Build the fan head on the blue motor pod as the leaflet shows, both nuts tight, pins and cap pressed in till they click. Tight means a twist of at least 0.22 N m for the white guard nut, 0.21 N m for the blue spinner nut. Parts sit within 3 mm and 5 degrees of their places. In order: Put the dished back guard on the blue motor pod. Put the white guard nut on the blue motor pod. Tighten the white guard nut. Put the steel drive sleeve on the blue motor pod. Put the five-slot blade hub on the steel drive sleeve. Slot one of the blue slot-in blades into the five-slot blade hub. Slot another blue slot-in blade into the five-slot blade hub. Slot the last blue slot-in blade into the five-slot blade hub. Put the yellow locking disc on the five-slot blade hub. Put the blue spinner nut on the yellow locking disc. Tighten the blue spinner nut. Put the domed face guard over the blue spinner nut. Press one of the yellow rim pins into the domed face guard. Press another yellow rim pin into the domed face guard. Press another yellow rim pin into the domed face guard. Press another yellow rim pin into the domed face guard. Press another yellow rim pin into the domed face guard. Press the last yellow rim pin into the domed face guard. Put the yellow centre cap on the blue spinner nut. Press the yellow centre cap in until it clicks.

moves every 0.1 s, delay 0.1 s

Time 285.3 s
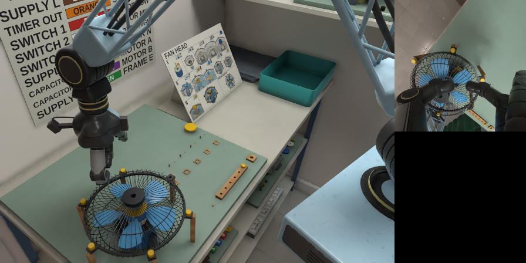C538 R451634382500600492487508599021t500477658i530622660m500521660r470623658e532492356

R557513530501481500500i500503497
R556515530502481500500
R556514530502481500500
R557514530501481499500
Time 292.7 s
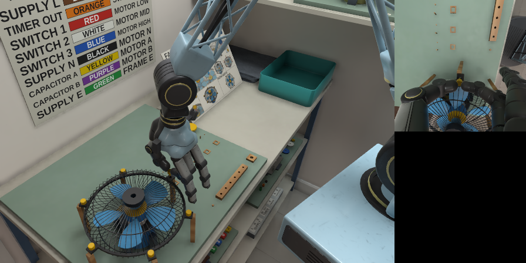C538 R485647394493600505581509442005t500483659i530595676m500512660r470595676e557485393

R500503500
R501506500
R500507500
R500505500
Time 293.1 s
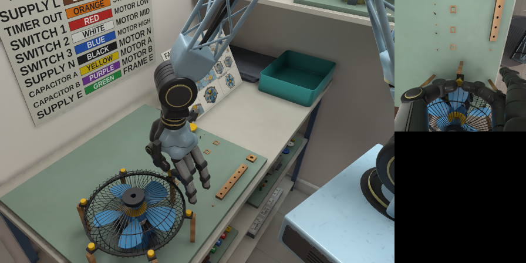C538 R486649394493600505581509442005t500483659i530595676m500512660r470595676e556486394

R500504500
R500505500
hold
hold
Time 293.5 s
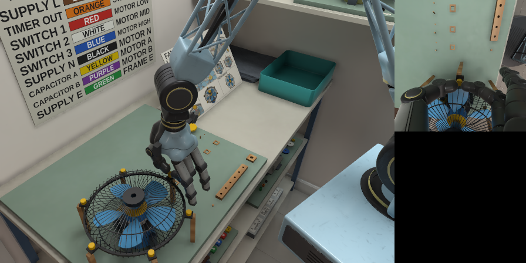C538 R485650394493600506581509442005t500483659i530595676m500512660r470595676e555486394

hold
R500505500
R500507500
R500508500
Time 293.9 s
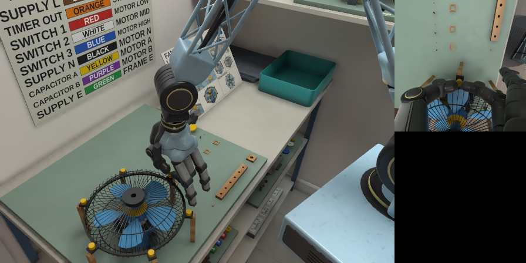C538 R485651394493600506581509442006t500483659i530595676m500512660r470595676e555486394

R500509500
hold
hold
Rt500508496m500489494
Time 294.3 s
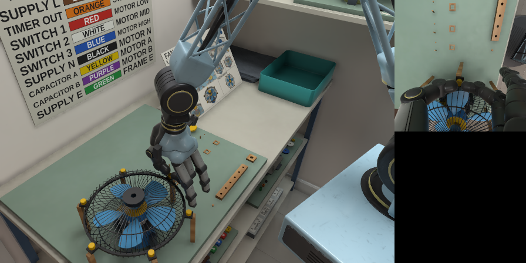C538 R485652394493600506581509442006t500483659i530595676m500512660r470595676e554487394

Rt500501500m500499500
Rt500499500m500500501
Rm500501500
Rt500498501
Rt500498501m500502500
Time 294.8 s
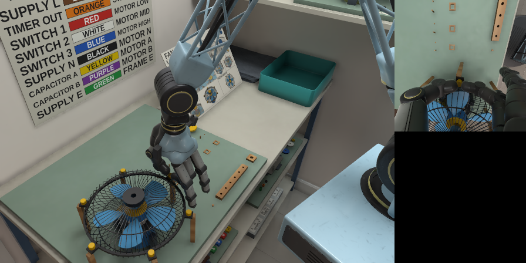C538 R485652394493600506581509442007t500482658i530595676m500512660r470595676e554487394

Rt500494501i500502499m500506501r500502499
Rt500490501i500515492m500511501r500515492
Rt500486501i500517491m500513500r500520489
Rt500488501i500516490m500512500r500520488
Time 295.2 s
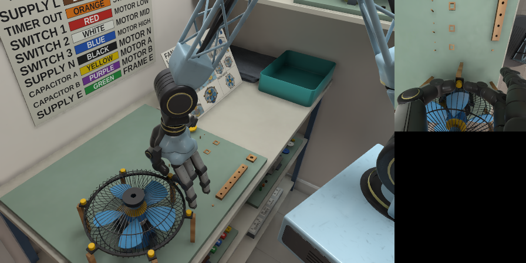C538 R485653394493600505581509442018t500477658i530600674m500518660r470599674e553488394

Rt500490500i500515489m500510500r500515489
Rt500491503i500512490m500510503r500510492
Rt500494502i500509493
Rt500497502r500505496
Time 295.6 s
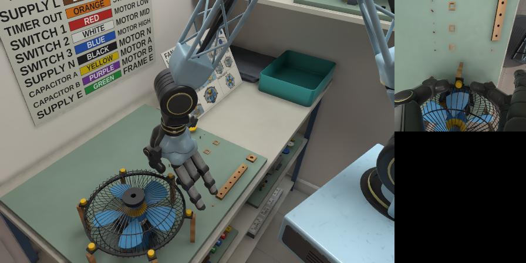C538 R485653394493600505581509442044t500464659i530620661m500532661r470620661e553488395

Rm500502501
hold
Rr500502498
hold
R501496500
R501488500
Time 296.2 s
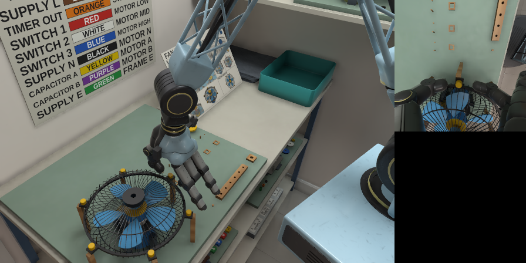C538 R485653394493600505581509442052t500461661i530625657m500536663r470623659e553487394

R501482504500502500500
R501481511500505500500
R503488524499511499500
R505499540499518499500
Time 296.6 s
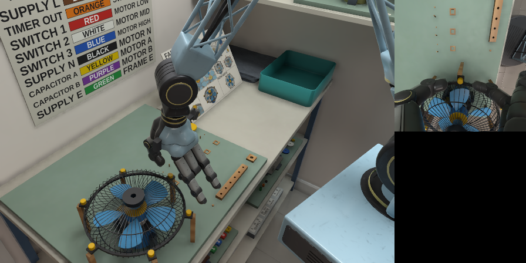C538 R486647396493600506579509440052t500461661i530625657m500536663r470623659e558485394

R508510553498524499500
R508516559498527499500
R509518561499528499500
R509518561499528499500
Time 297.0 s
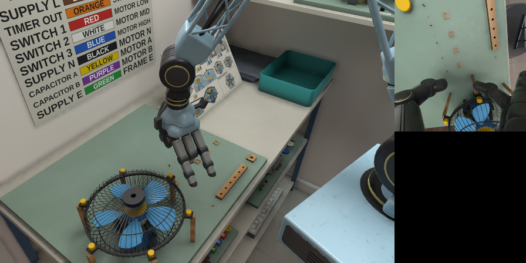C538 R488649416496600505555506417052t500461661i530625657m500536663r470623659e559488402

R509518561499528499500
R509518562499528500500
R508518562499528500500
R509518562499528500500e493522526
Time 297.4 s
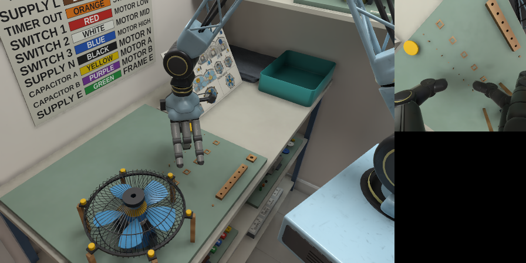C538 R492657442499600503517503401052t500461661i530625657m500536663r470623659e557496415

R509518561499527500500e493522525
R508517559500527500500e496524526
R508516553500525500500e498523524
R507515544500520501500e498521520
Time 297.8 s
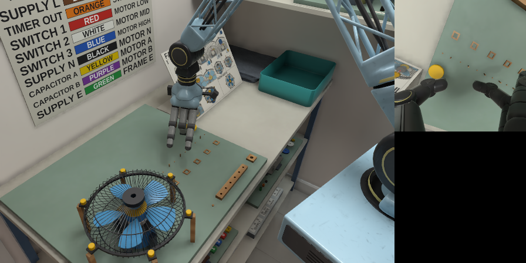C538 R495664468501600500475500403052t500461661i530625657m500536663r470623659e555507427

R504514532500514501500
R503513519500509501500
R502510509
R500504503501501500500
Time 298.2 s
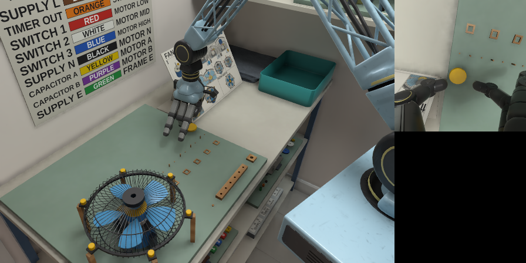C538 R497671483500600499454499411052t500461661i530625657m500536663r470623659e554515434

hold
hold
hold
R500505499
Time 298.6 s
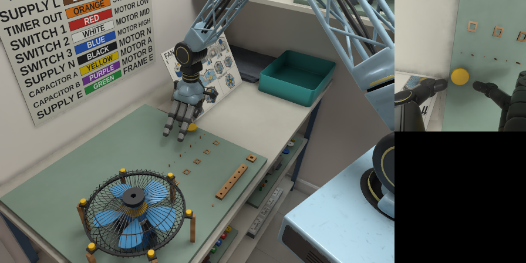C538 R497672484500600499453499412052t500461661i530625657m500536663r470623659e553516435

R500511499
R500514500
R500513500
R500511500
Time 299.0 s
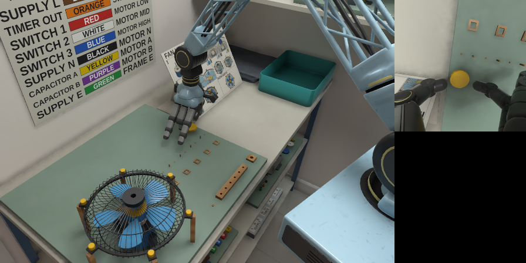C538 R497676484500600499453499412052t500461661i530625657m500536663r470623659e552518436

R500509500
R500506500
hold
hold
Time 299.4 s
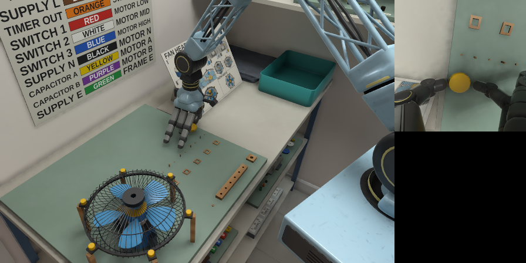C538 R497679484500600499453499412052t500461661i530625657m500536663r470623659e551520437

hold
Rt500504497m500497497r500502498
R500501500t500505497m500495497
hold
Rm500496499
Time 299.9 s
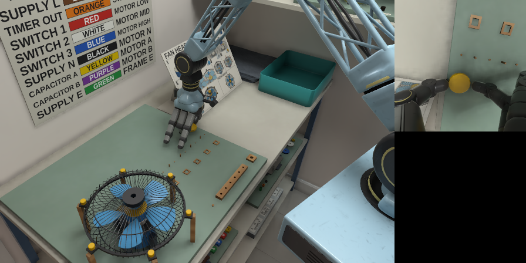C538 R496680484500600499453499412045t500465659i530625657m500533661r470622659e551520437

Rm500495499
Rt500501500m500495500
Rt500502500m500501500
R500499500t500506498i500499501m500496498r500501499
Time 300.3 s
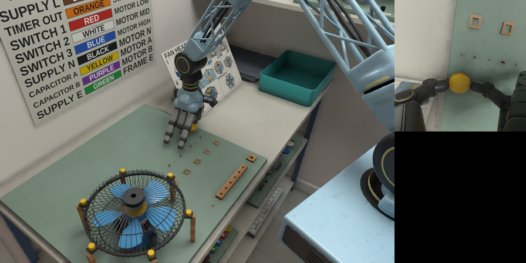C538 R496680484500600500453499412040t500466658i530625657m500529660r470622659e551520437

R500493500i500497502r500499500
R500486499t500504499i500497503
R498478492500501500500t500504499i500497503m500494498r500500499
R495473482500502500500t500505499i500494505m500493498r500502499
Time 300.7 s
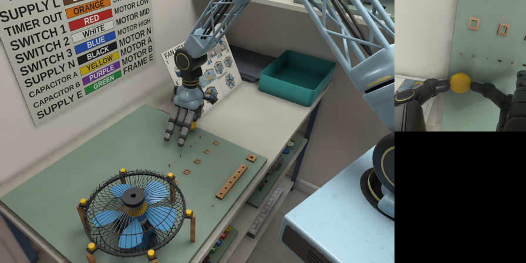C538 R496674483500600500452499412039t500468658i530622660m500530660r470616664e552517435

R491470467500504500500t500505498i500497503r500502498
R488470455500506500500t500506498i500498501m500491497
R485471449500506500500i500501499r500499501
R484473447499506500500t500507497i500499501m500489496r500494504
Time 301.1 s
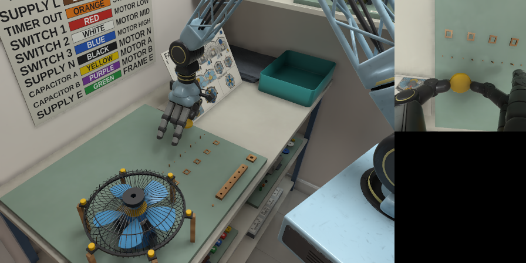C538 R492663468499600500447500415039t500468658i530617664m500530660r470618663e552507426

R485474446499507499500i500495504r500495504
R485474446499507499500t500508497i500496503m500488495r500497502
R485473446499506500500i500499501m500487495r500497502
R485473447499506500500t500509497i500499500m500486495e499479461
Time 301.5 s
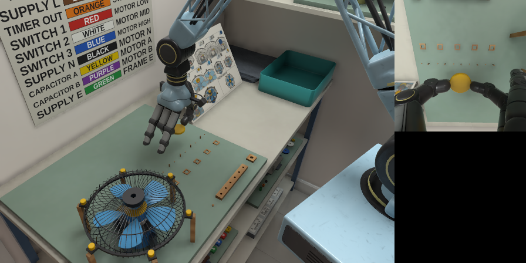C538 R486652445499600500439500421039t500468658i530613667m500530660r470613667e551496409

R485474447499507500500t500509496i500499501m500485494r500496502
R484474446499507500500t500510496i500498501r500496502
R485474447500506500500i500496502m500484493r500495503
R486474447500506499500t500511495i500498501m500483493r500495503
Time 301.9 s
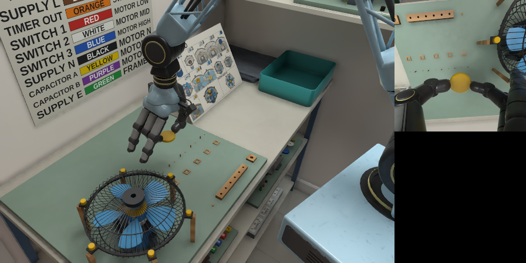C538 R480641422499600500431499428039t500468658i530612667m500530660r470608669e551488393

R485474446499506499500i500495503r500495503
R484474446499506500500t500512495i500493504m500482492r500496502
R485474447499507500500m500481492r500496502
R485475446499507500500t500513494i500494503m500480491
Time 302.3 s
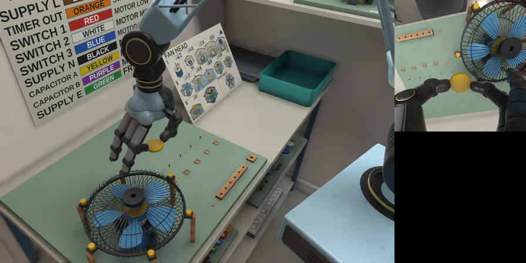C538 R474630399499600500425499434039t500468658i530605671m500530660r470602673e554482378

R484480446499506500500i500494503m500479491r500497502
R485486448500506500500
R487499454500506500500t500514494i500496502m500478490r500496502
R489511463499504500500t500515493i500496502
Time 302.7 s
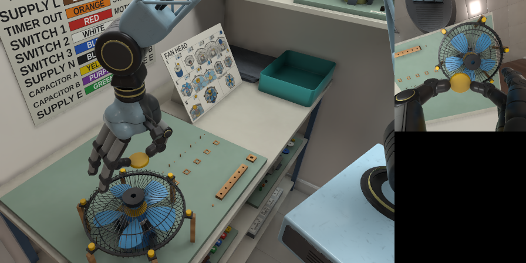C538 R468622376499600501418499442038t500468658i530599674m500530660r470599675e556479368

R493524477499502500500
R497530488499501500500
R499527495r500498501
R500519499
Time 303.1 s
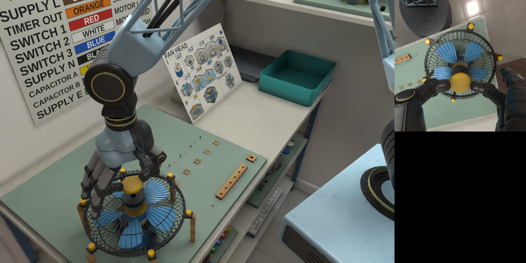C538 R466633367500600500416500445038t500468659i530596676m500530660r470596676e549482365

R501509500
hold
hold
hold
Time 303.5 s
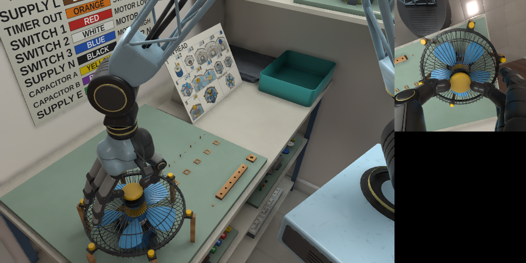C538 R466636367499600500416499445038t500468659i530596676m500530660r470595676e546484366

R501504501
R501506501500501501500
R500507501
R500505501
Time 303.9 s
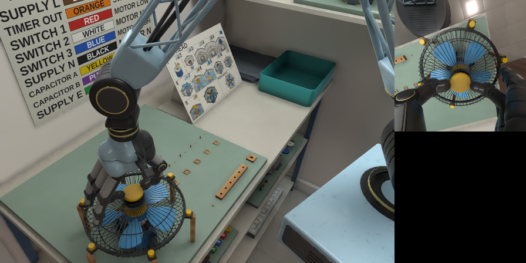C538 R466638367498600500416499446038t500468659i530596676m500530660r470595676e545484366

hold
hold
R501500500
hold
Rt500511495i500499500m500483493
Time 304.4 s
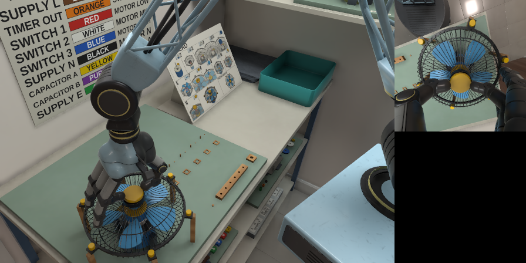C538 R466639368498600500416498446038t500468659i530596676m500530660r470595676e544485366

R500499500t500504499m500494498
Rt500499500i500501500m500501500
Ri500501500
R500499500t500498500
R500496500t500497500i500506497m500503500r500507497
R501493500t500494501i500517490m500506502r500517491
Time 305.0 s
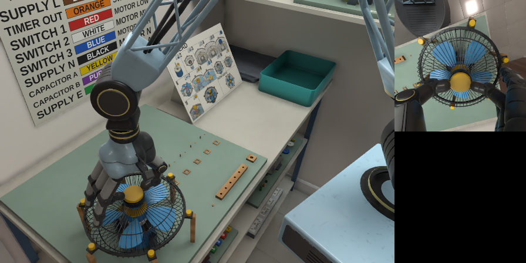C538 R466639368498600500416498446040t500468659i530596676m500531661r470595676e544485366

R501492500t500494503i500519489m500505503r500518489
R500493500t500496502i500518488r500514490
R499496500i500513490m500501501r500512491
R500498500r500511492
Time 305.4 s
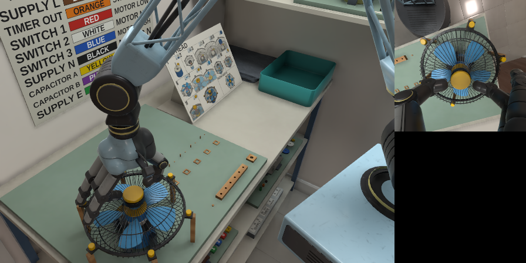C538 R466636368498600500416498446051t500462661i530615665m500536663r470613666e546483366

Ri500505496r500508494
Ri500503498
Rt500502497m500498498
R500501500t500505497m500495497r500501499
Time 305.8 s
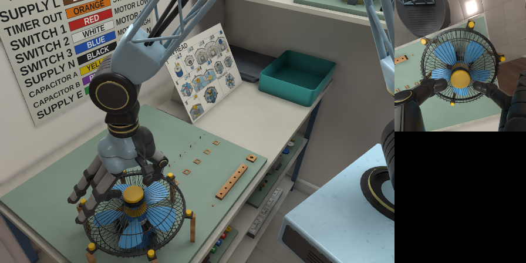C538 R466635368498600500416498446052t500462661i530625657m500536663r470624658e547483366

Ri500501499
R500501500m500496499
Rm500496499
R500501500t500501500m500494499
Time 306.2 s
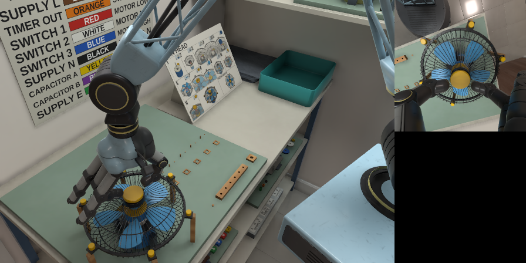C538 R466636368498600500416498446043t500466658i530623659m500532661r470625657e546483366

Rt500502500
R500501500500500499500t500506500m500495500
R500501500m500495500
Rm500495500
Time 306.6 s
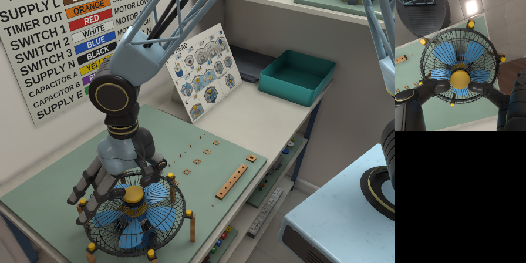C538 R466636367499600500416499446034t500468658i530623659m500526660r470625657e546484366

R500501500t500504500m500495500
R500501500m500495500
Rt500504500m500495500
Rt500504500m500495500
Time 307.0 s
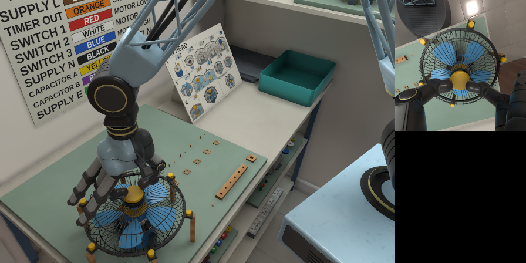C538 R465637367499600500416499446023t500473658i530623659m500520660r470625657e545484366

R500501500t500504500m500495500
Rt500505499m500495500
R499501500t500505499m500495500
R500502500t500505499m500495500
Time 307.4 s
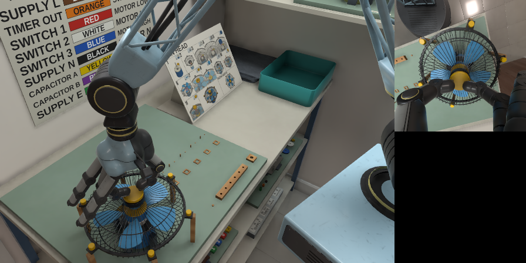C538 R465637367499600500416499446013t500477658i530623659m500514660r470625657e545484366

R501505500t500504500m500495500
R500506500t500504500m500496500
R500506500t500504500m500497500
R500508501t500504500
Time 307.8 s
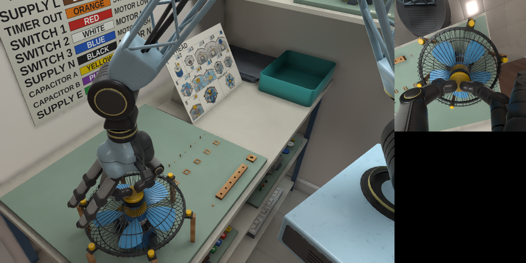C538 R465638367499600500416499446003t500482657i530623659m500508660r470625657e544485366

R500510501t500504501
Rt500504501
hold
Rt500503502
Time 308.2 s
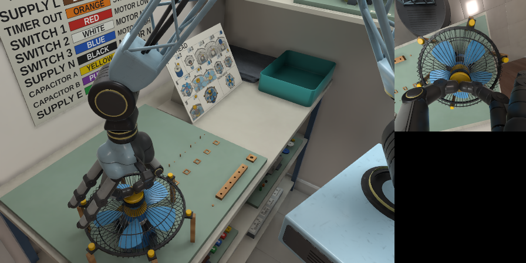C538 R465639368499600500416499446000t500486656i530623659m500507658r470625657e543485366

hold
R500507500t500498502i500502498m500506502
R500498499t500494502m500511502
R500487499t500488503m500516502
R503470500t500485502i500503497m500516501
R508457500t500488500m500511500
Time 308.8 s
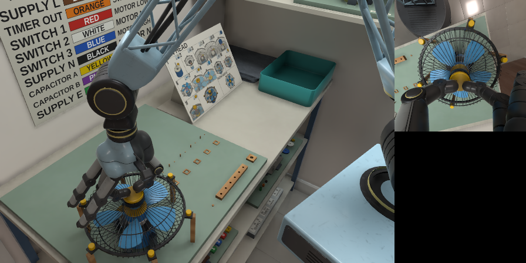C538 R465637367499600500416499446011t500482658i530622659m500517660r470625657e545484366

R519456498t500489501m500509500
R529462497t500490501m500509500
R535469497500500499500t500489504m500510504
R535475496t500489508m500511509
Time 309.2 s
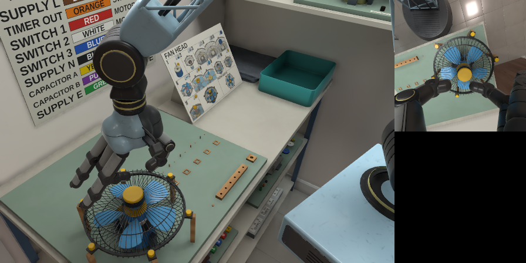C538 R473620367499600500416499446038t500468659i530622659m500530660r470625657e561476363

R528483497t500489512m500511513
R519489498t500490513m500509513
R510495499t500490509m500510508
R503498500t500490505m500510504
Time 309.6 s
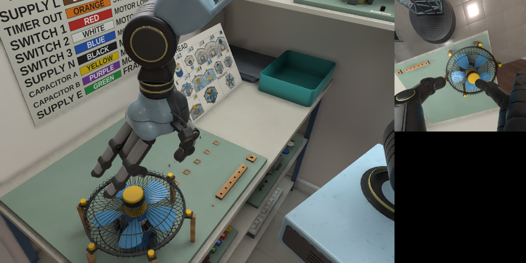C538 R485612366499600500416499446067t500455671i530622659m500545674r470625657e575471359

Rt500492501
hold
Rm500502500
Rt500499500
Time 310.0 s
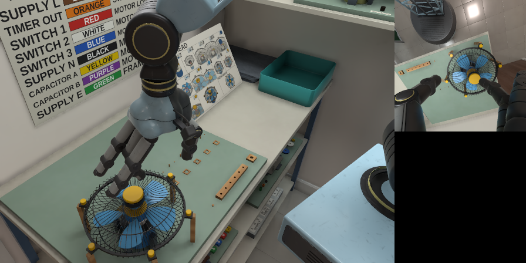C538 R485611366499600500416499446088t500443676i530622659m500554678r470625657e576471359

hold
hold
hold
hold
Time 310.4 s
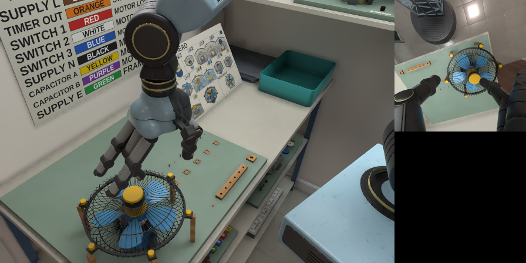C538 R485611366500600500416500446089t500442676i530622659m500555678r470625657e576471359

hold
hold
hold
hold
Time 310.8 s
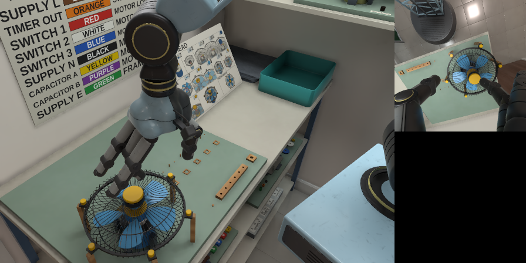C538 R485611366500600500416500446089t500442676i530622659m500555678r470625657e576471359

done
